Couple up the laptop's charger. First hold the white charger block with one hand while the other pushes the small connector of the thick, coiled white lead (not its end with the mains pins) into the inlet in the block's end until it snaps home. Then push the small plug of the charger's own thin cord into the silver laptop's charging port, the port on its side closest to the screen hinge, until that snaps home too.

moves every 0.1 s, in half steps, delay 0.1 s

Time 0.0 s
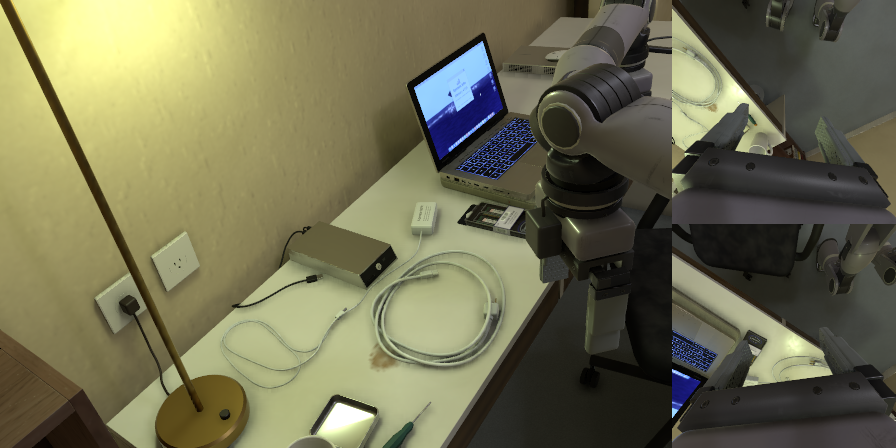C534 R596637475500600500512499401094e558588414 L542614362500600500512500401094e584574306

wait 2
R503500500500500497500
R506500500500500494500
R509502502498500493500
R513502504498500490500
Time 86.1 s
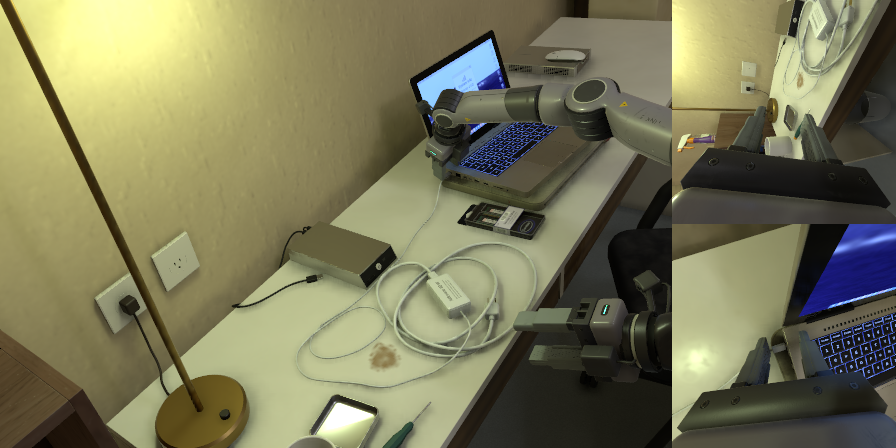C534 R532684556495589545576475560042e589624485 L538656395421534551530594484050e564617300

R501516501
R503524503
R504530504
hold
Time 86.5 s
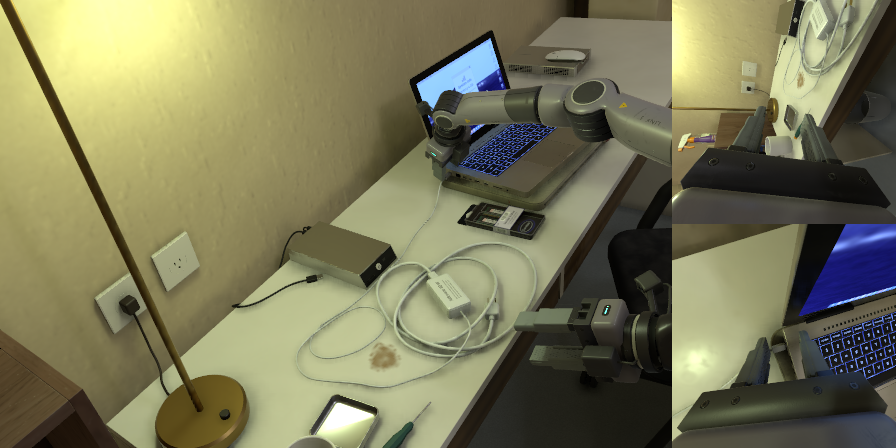C534 R532684556495589546576474559042e589624484 L538656394421534551530594484050e564617300

hold
R504528504
R504528504497500500486
R509528505
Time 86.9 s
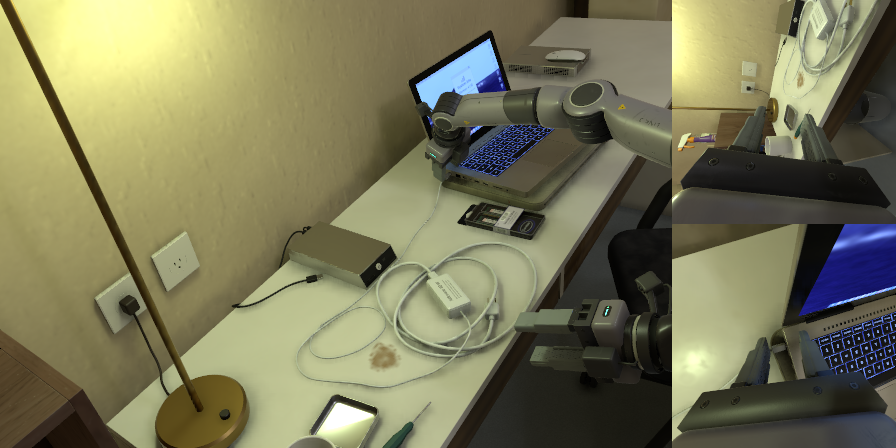C534 R532685556495589546576473559042e588625484 L538656394421534551530594484050e564617300

R512528508497502500500
R513528509497502500500
R513530509
R513532509497502500500
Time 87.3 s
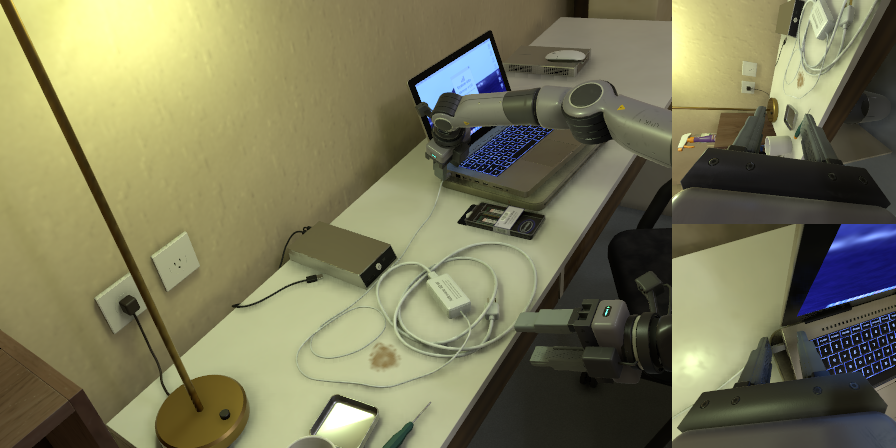C534 R532684556496588547576472559034e588625484 L538656394421534551530594484050e564617300

hold
hold
R509520505497502497510
R506510503497502497504
R503502500
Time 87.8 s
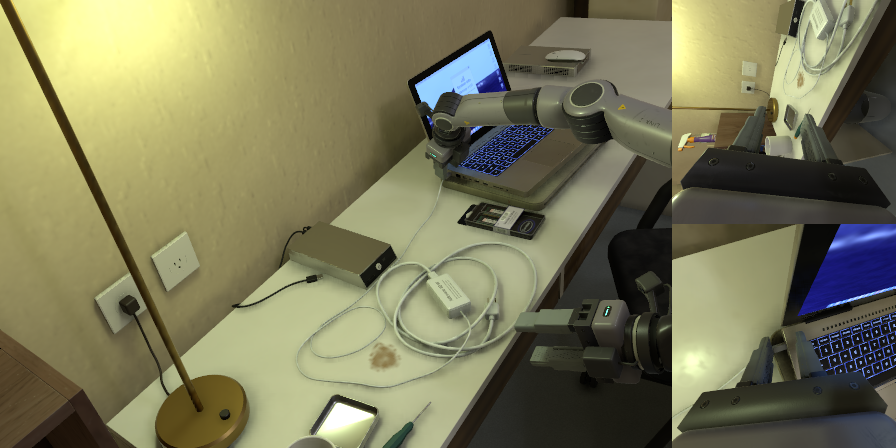C534 R532684556496588547576472559033e588625484 L538656394421534551530594484050e564617300

R500494497497502500500
R494482489497502500500
R498474485
R502466480
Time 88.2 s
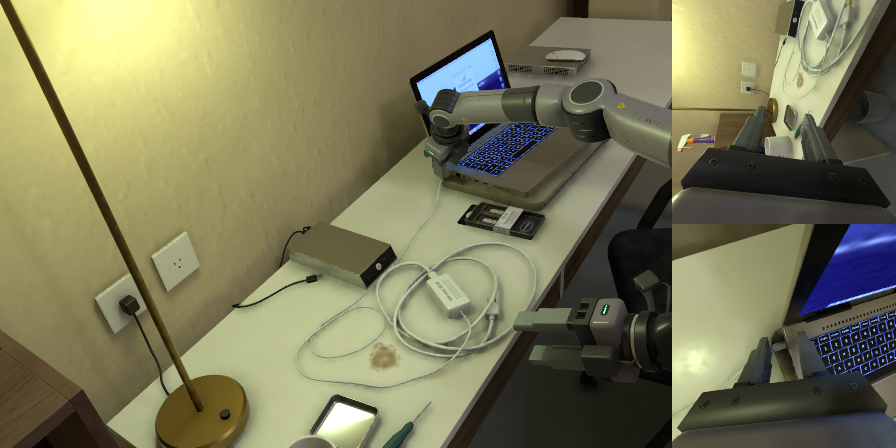C534 R532682555498589546576472558038e588623484 L538656395421534551530594484050e564617300

R503458479500500500500
R502456477
R500456476
R499466480
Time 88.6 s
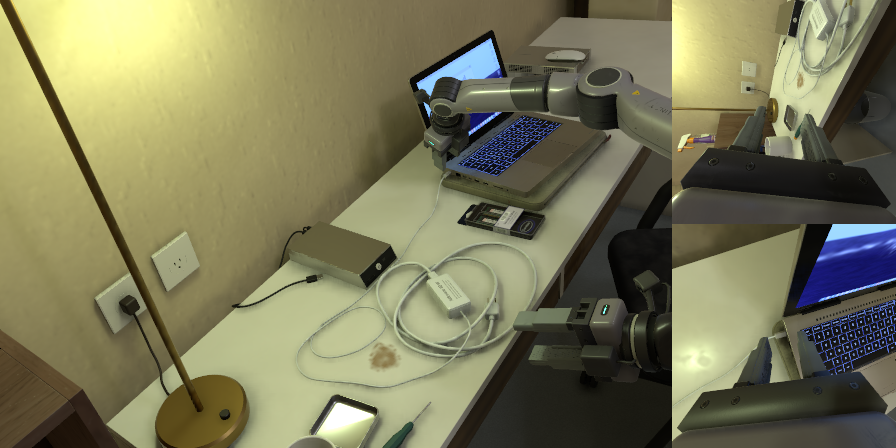C534 R532673551497589546576472558038e595620487 L538656395421534551530594484050e564617300

R501476487
R501488493
hold
hold
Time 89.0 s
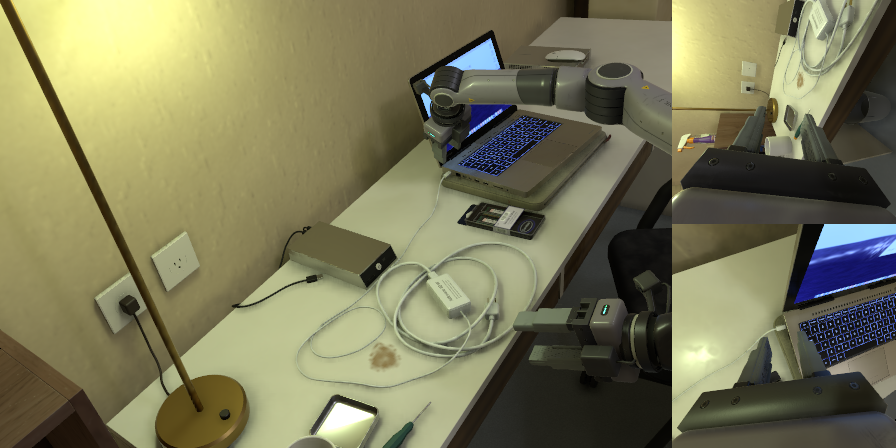C534 R532668548497589546576472558038e597620488 L538656395421534551530594484050e564617300

hold
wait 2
R497502500
hold
hold
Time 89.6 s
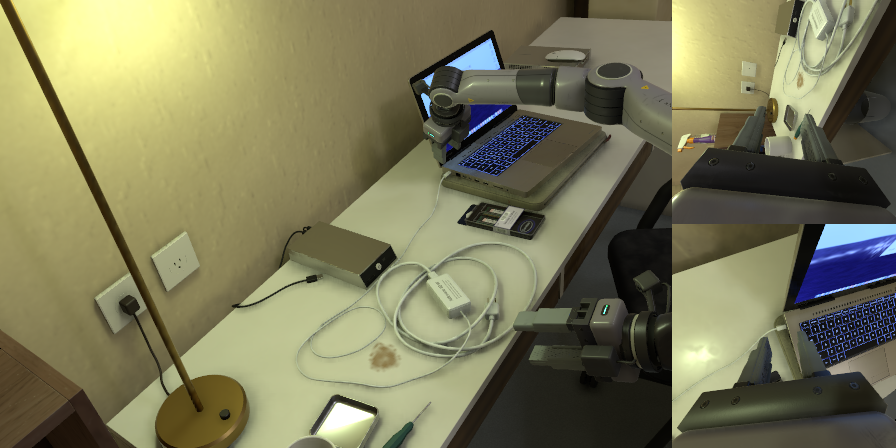C534 R532668548497589546576472558038e597619488 L538656395421534551530594484050e564617300

hold
hold
hold
hold
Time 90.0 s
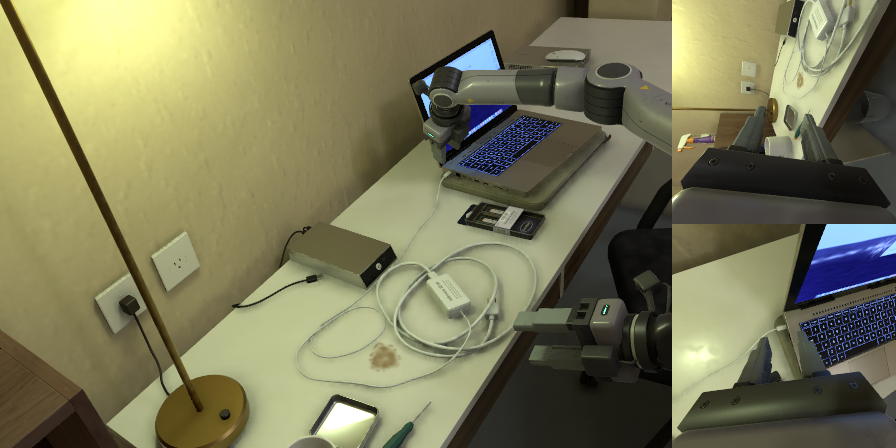C534 R532668548497589546576472558038e597619488 L538656395421534551530594484050e564617300

hold
hold
hold
hold
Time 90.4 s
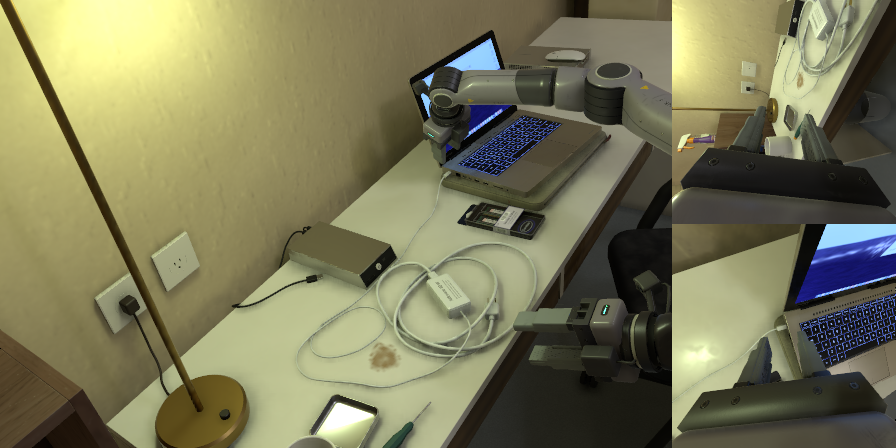C534 R532668548497589546576472558038e597619488 L538656395421534551530594484050e564617300

done
